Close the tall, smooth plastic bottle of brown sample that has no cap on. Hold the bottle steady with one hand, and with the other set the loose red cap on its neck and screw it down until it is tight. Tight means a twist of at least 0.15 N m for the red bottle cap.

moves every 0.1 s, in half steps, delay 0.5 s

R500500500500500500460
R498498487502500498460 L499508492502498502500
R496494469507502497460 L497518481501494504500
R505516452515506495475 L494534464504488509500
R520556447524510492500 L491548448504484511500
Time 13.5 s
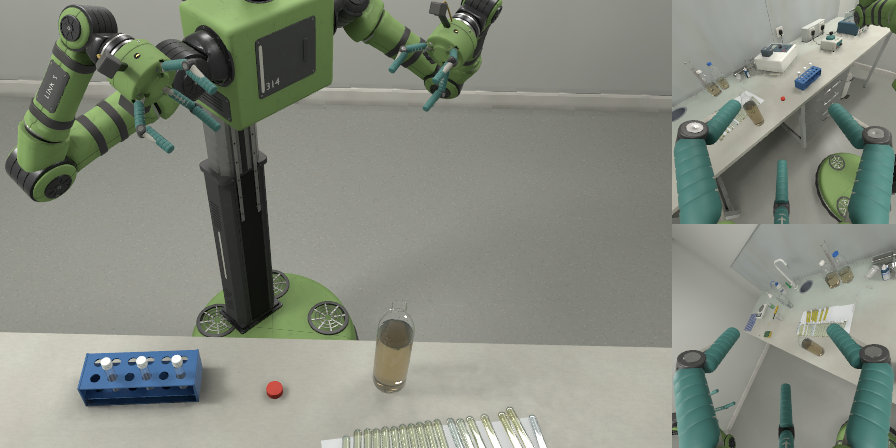C545 R455638435576533444436524427102e378680459 L539667505442535427419472551102e568707582

R534596449530512491500 L489556437506482513500
R543616455532512492500 L488560433505482515500
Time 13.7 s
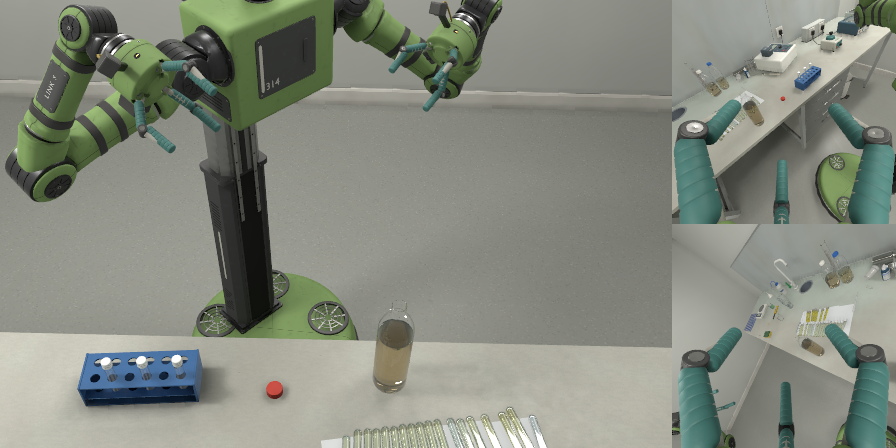C545 R455638435576533444436524427091e378680459 L539667505442535427419472551102e568707582

R548620462530512493500 L490560433505482515500
R549622466529512497500 L490560433505480515500
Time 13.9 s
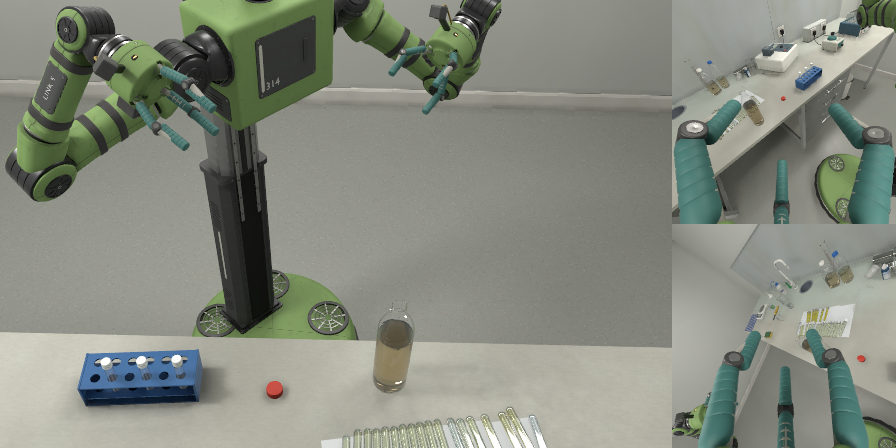C545 R454637432576533445436527428056e378680459 L539669503443535426418470549102e568708581

R548622468529512499500 L489560435505480515500
R548622468531512499500 L488560433505480515500
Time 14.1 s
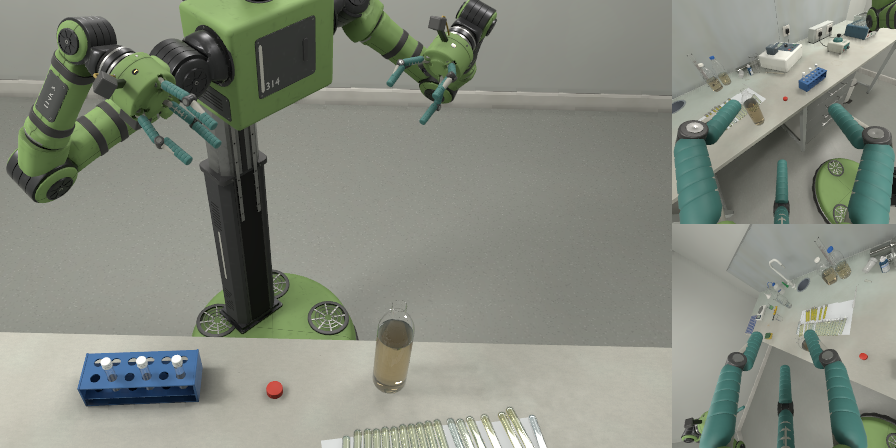C545 R456642427576535445435533432055e378681459 L538673499445534424417467545102e566710581

R548622468532514502500e495498503 L488560433505482515500
R548622468532514502500e494484497 L488558431503482515500e452536473
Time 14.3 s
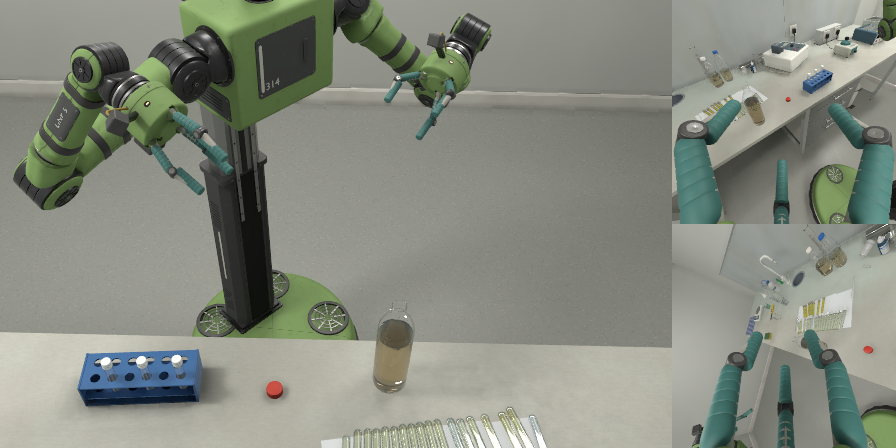C545 R460652423575539446433541438056e378687461 L537678493448533422416462540102e563714580

R547624468531516506500e499470486 L490558433503482515500e448534474
R546624470533516506500e502460476 L490558433503482517500
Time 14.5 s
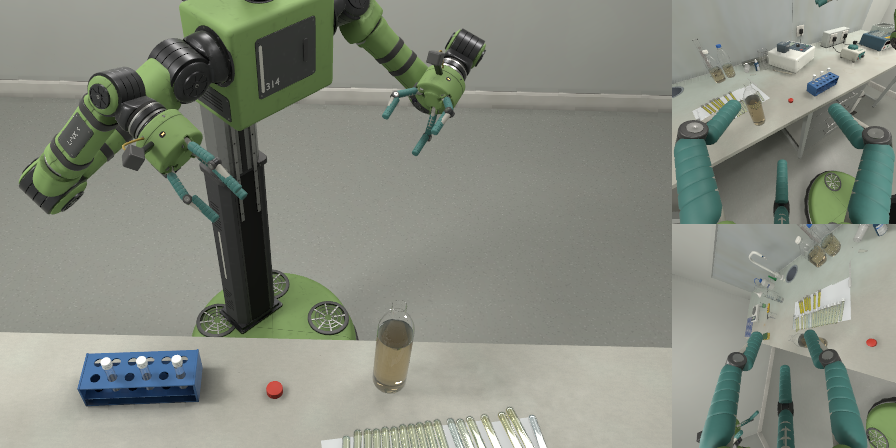C545 R464662421573543447432547444056e379691462 L536683487451532419416458535102e560717579

R540616471531516506500 L491556437503484515500
R535604474529516507500 L490550443501486514500
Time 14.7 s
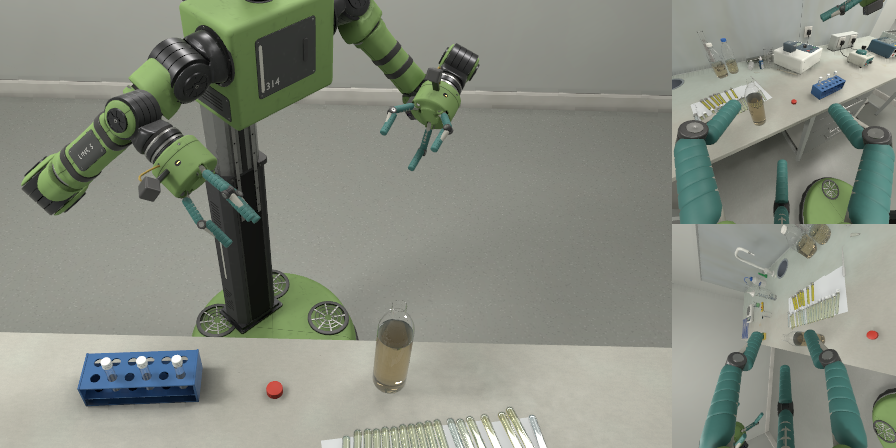C545 R468673418571547448430552451056e379693464 L535688482454531417416453529102e557720578

R527592474527516507500e521452463 L493544450502486513500
R523594474529518509500e541506467 L491546450502486513500
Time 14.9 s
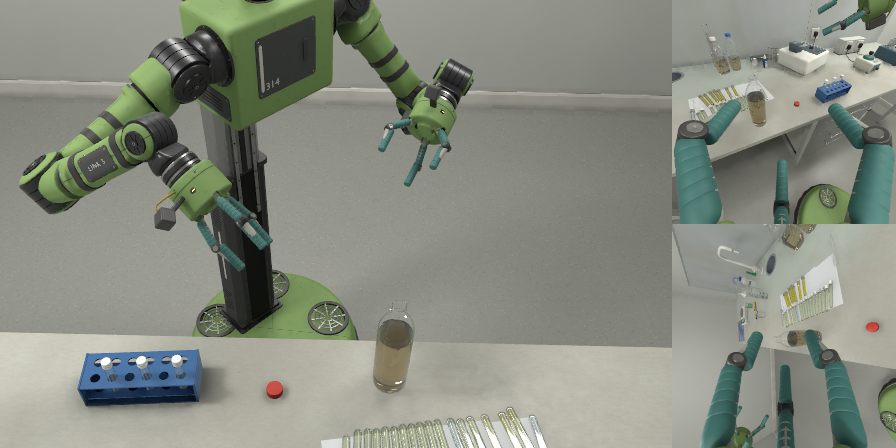C545 R473683415569553450428555459056e378692463 L534693476457530415417450524102e553723575

R523602472533520510500e566562471 L490550443501484514500
R525608474536522515500 L489556437501482516500
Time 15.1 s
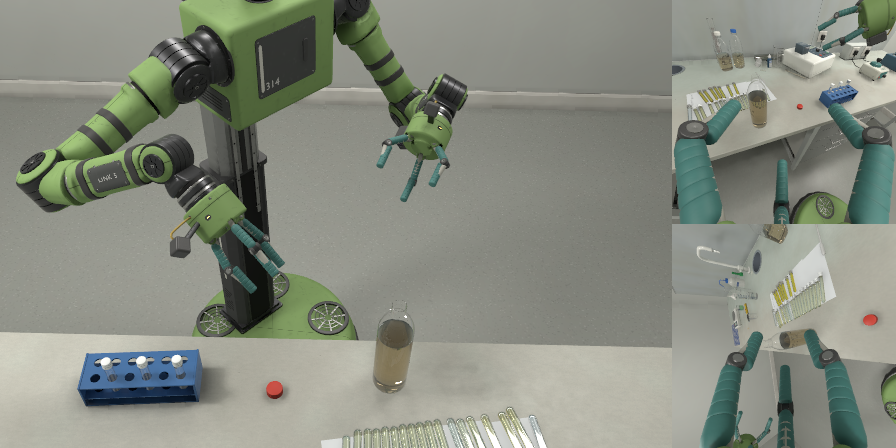C545 R477694413565559453425558468056e378689462 L534698470460529413419445520102e548726573

R523608474536524517500 L490560433501482518500
R518602479535524519500 L490562433503480519500
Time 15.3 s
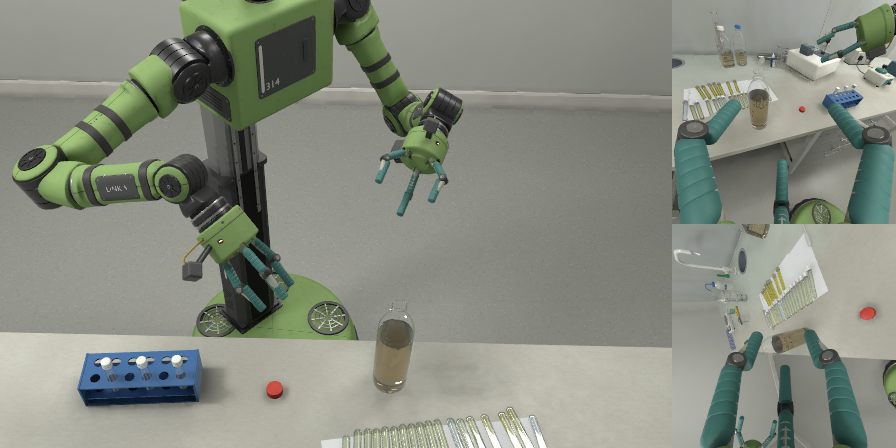C545 R480703411562564455422558476056e379684459 L533702465462528412420442516102e544728571

R511594484535524519500 L491562435500480520500
R504586491535524521500 L489562437500480520500
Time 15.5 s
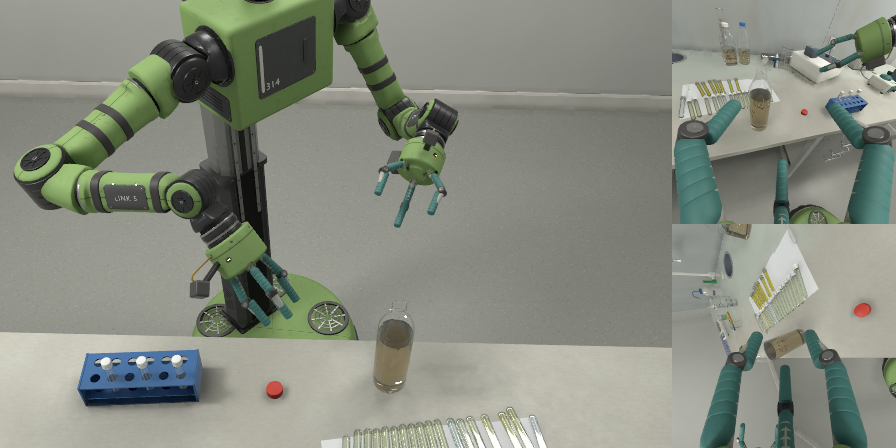C545 R481708409559568457420558483056e382682456 L532705462464527411421440513102e541729569

R497578491533526520500 L491564439500480522500
R491572496530526524500 L490562441500480522500
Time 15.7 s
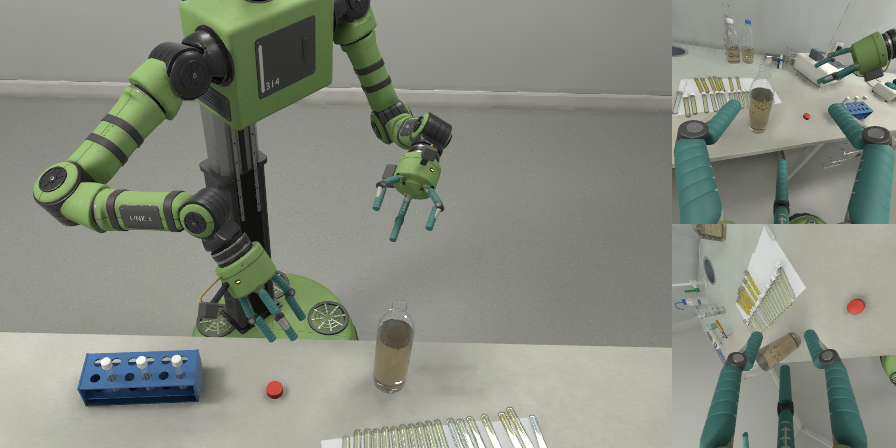C545 R483720406552576462417556497056e388690454 L531711455468525409425435508102e537731567

R486566497530526524500 L492564444500478524500
R481558505528526525500 L493562450498480522500
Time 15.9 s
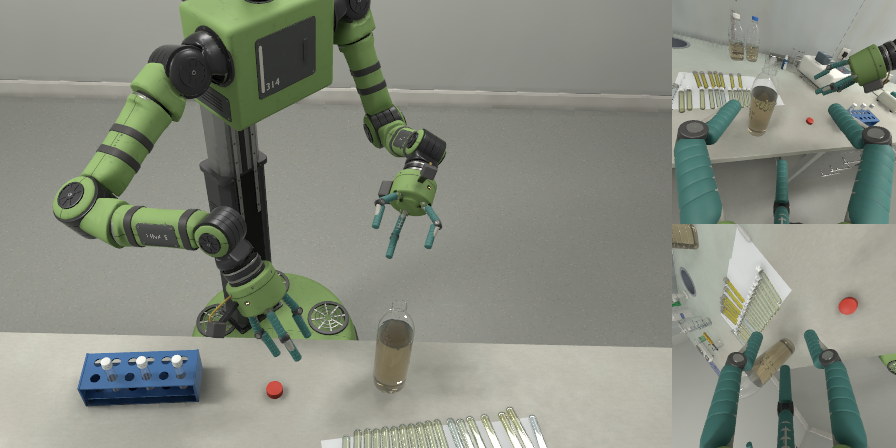C545 R485729404545583467414551509056e395695452 L530716449471524407428431504102e532732565

R476552510528526525500 L494562454498480522500e476496477
R470544517525526529500 L496554465e499492484
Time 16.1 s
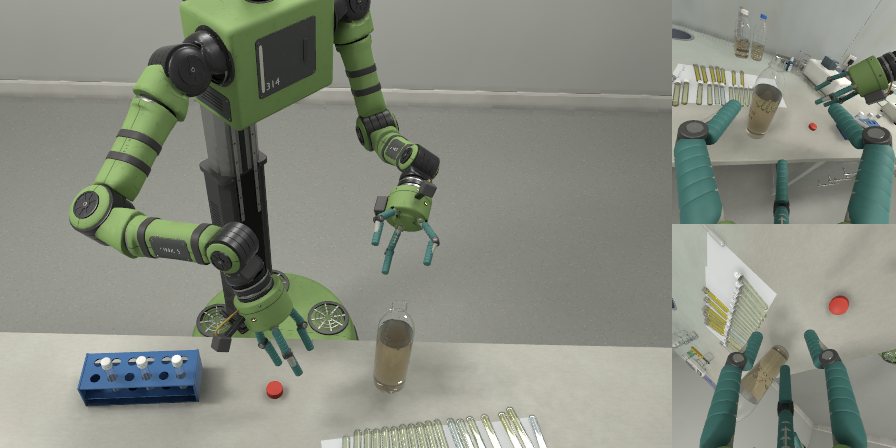C545 R485734403540587471413546517056e401699451 L530720445474523406431427501102e528733562

R468536521525528529500 L497546473499492508500e510492488
R470526521522524526500 L501530486
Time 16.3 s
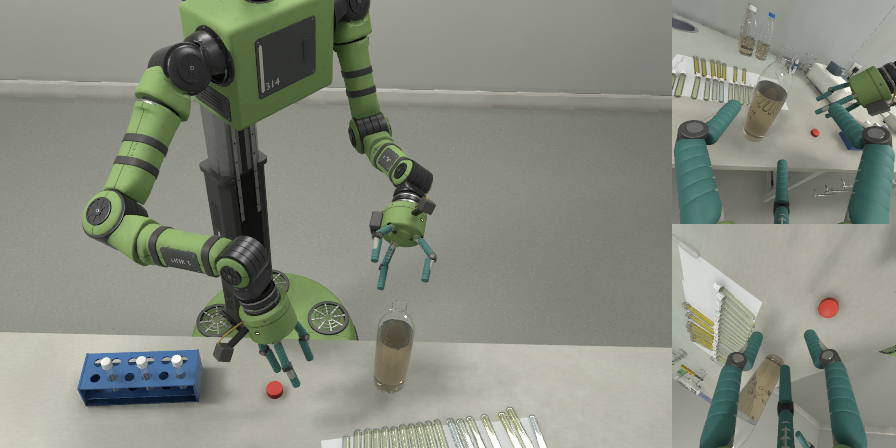C545 R484742403530593478412536530056e407701450 L529727439479521404438422496102e523733559

R474518518516518521500 L501518494
R482510511510510514500
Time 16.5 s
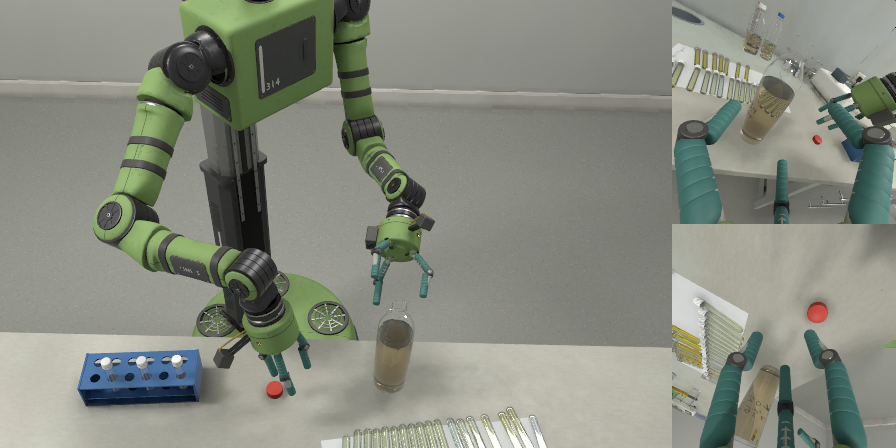C545 R483747403522596485412526540056e411702449 L528732434484519403444418493102e519733557

hold
R496500501502502502500
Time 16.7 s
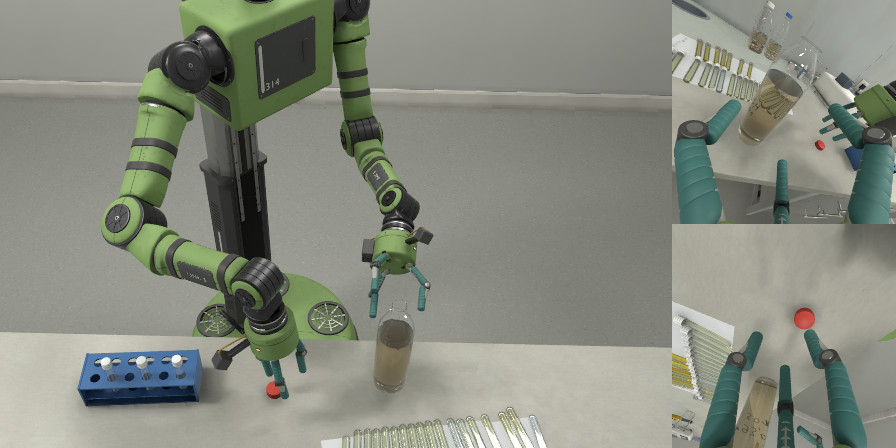C545 R480751404513599491414516548056e415703449 L527737431487518402448415492102e518732555

hold
R500500500
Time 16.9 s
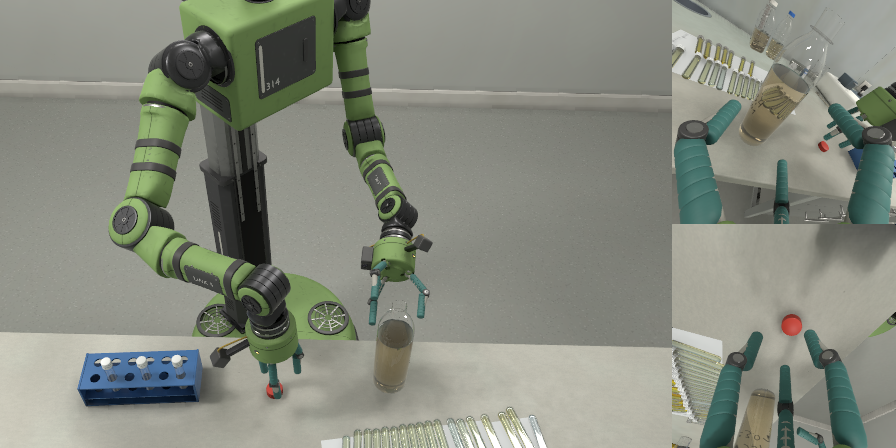C545 R478754406505600497417506555056e418703448 L528740430487517402448415491102e519732554

hold
hold
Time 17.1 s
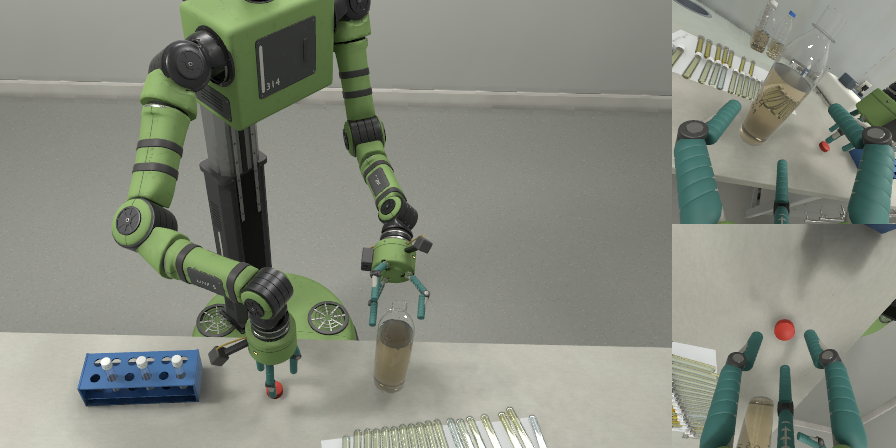C545 R476754407500600499418501558056e419703448 L528740430488517402448415492102e520731554

hold
Le526496505
Le547492509
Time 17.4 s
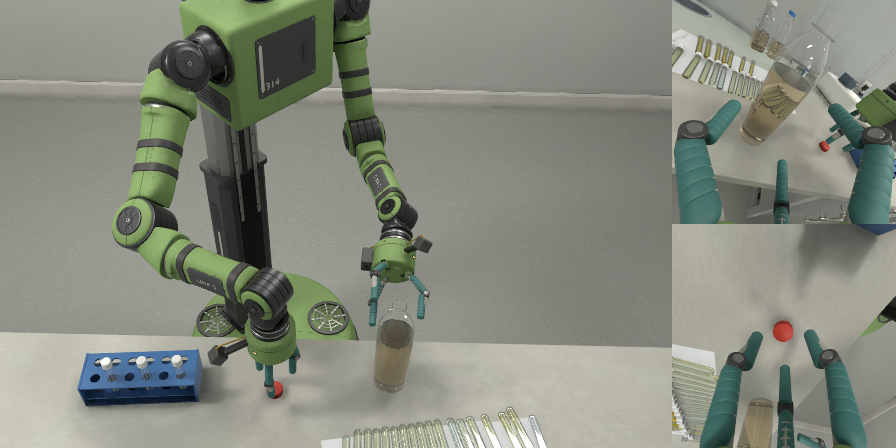C545 R476754407500600500419500558056e420703448 L528740430488517402448415491102e520731554

Le563488509
Le560484507
Le554482504
R500500500500500500495 L498500500e549482501
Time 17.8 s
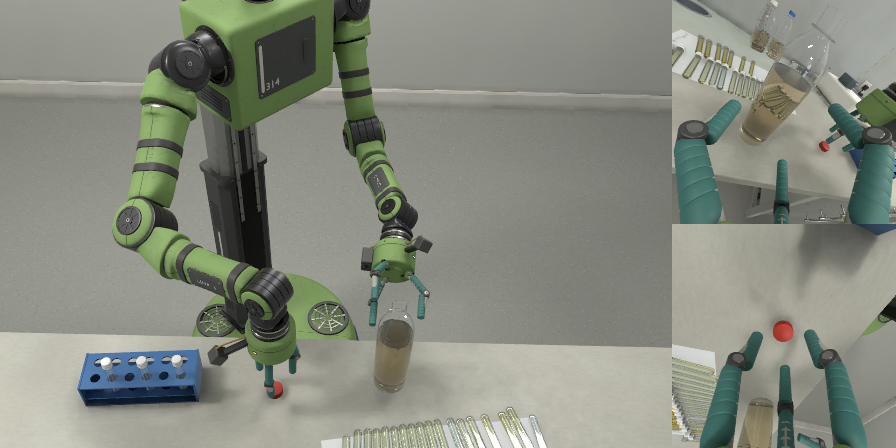C545 R476754407500600500419500558056e420703448 L528740430487517402448415491102e520731554

R500506500 L497502491e538480491
R500514500 L496504477
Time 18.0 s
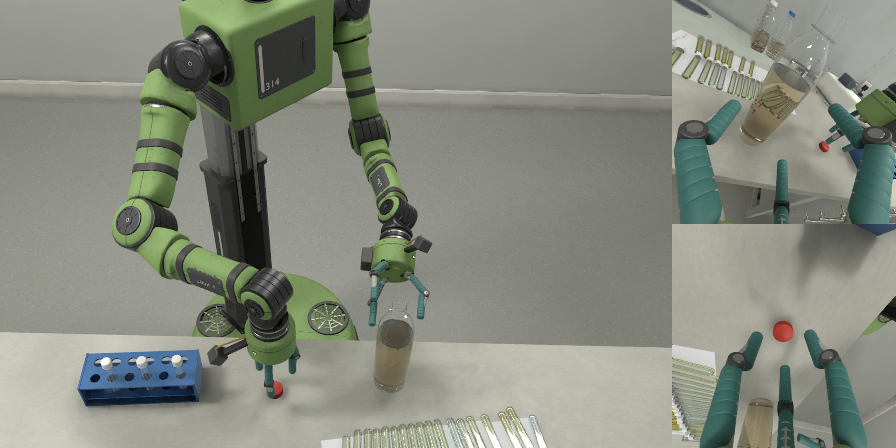C545 R476754407500600500419500558056e420703448 L527740430488517402448415491102e523731555

R498524498 L494506454
R498534498 L491508435500500502500
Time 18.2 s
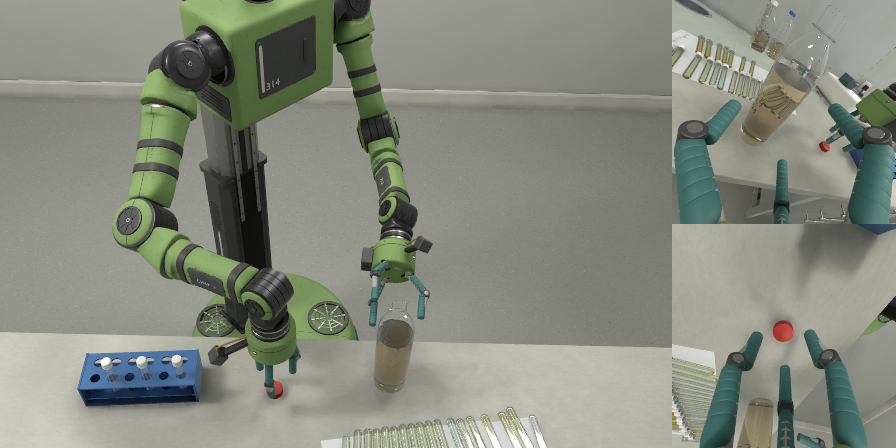C545 R476754407500600500419500558056e420703448 L528740430488517402448415491102e528730555

R498538498 L488510423
R500540498 L486514418502500500500
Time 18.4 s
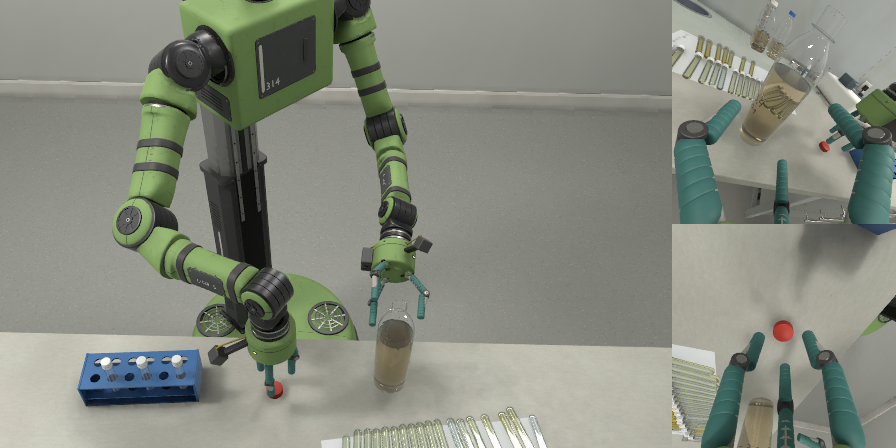C545 R476754407500600500419500558050e420703448 L528740430488518402448415491102e532728556

R500534500 L491514429e500406400
R500526500 L498510445
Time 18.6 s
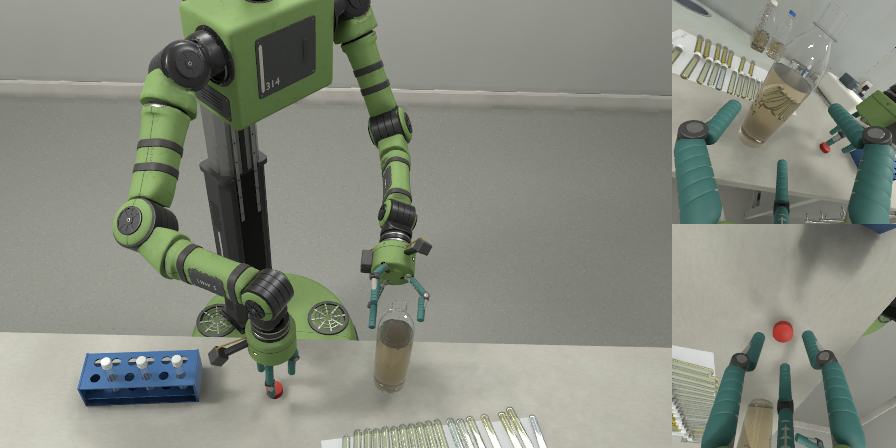C545 R476756407500600500419500558051e420703448 L527740428488517402448415492102e535727554

R500516500 L504506468
hold
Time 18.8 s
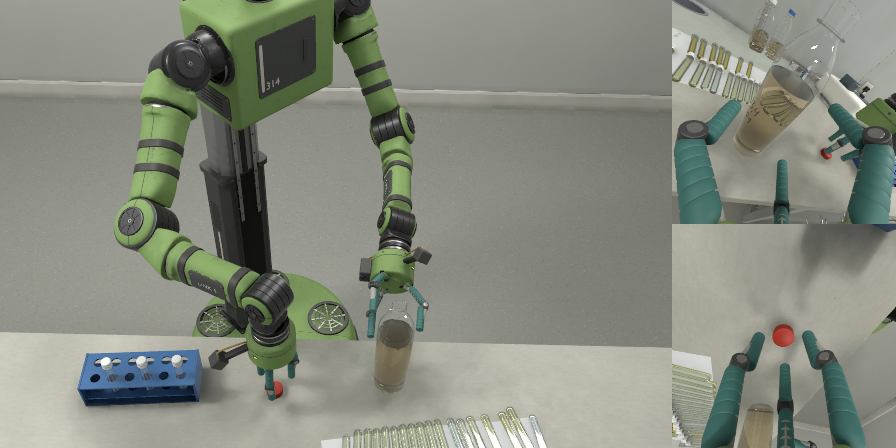C545 R476758407500600500419500558051e420704449 L526741422487517402449415492102e535723549

L503500496500500500500
R500498500500500500474 L500500500500500500474
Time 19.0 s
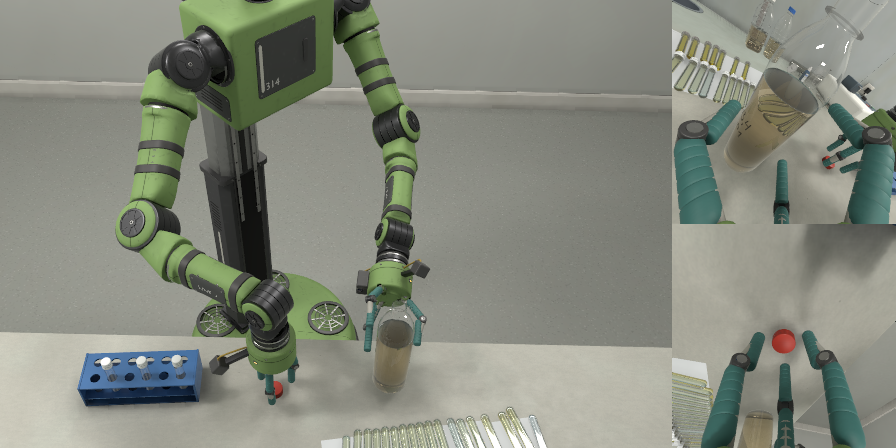C545 R476762407500600500419500558051e420705449 L525742415487517402449414492102e536716541

hold
hold
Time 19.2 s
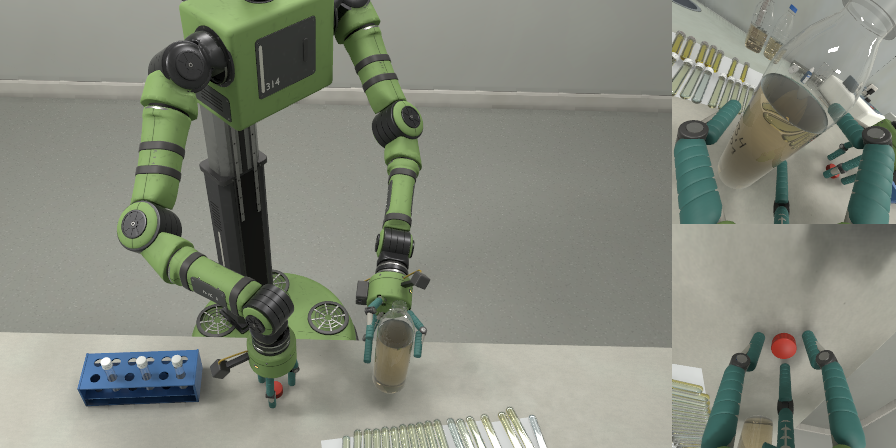C545 R476764407500600500419500558051e421706450 L525743411487517402449415491102e536708533

L498502500
R500500500
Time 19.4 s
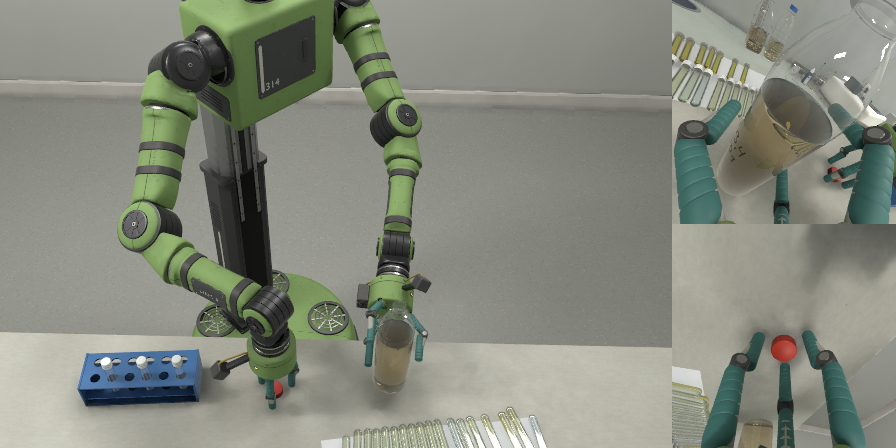C545 R476765407500600500419500558051e421706450 L525743410487518402449415491102e534705530

R500500500500500500493
R500502500500500500504 L498502500500500500495
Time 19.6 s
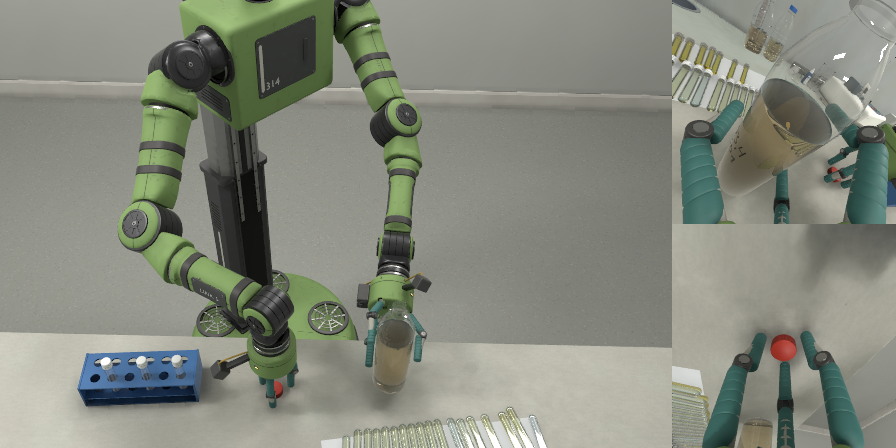C545 R476765407500600500419500558038e421706450 L525743410487517402448415492089e534705529

hold
hold
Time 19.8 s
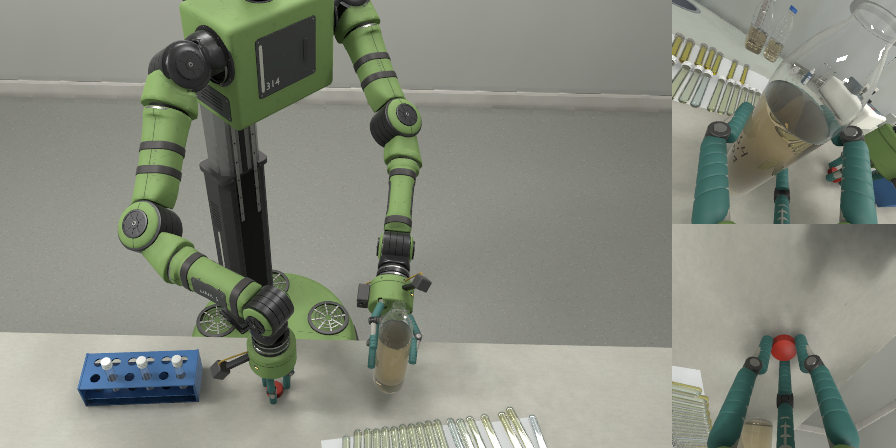C545 R476765407500600500419500558031e421706450 L525743410487517402448415492080e534705529

hold
hold
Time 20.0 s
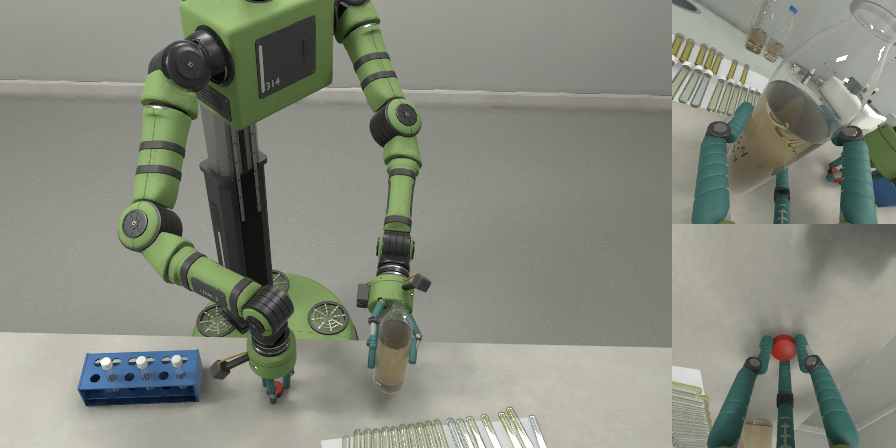C545 R476764407500600500419500558030e421706450 L525743410488517402448415492080e534705529

hold
R502476500500492500500
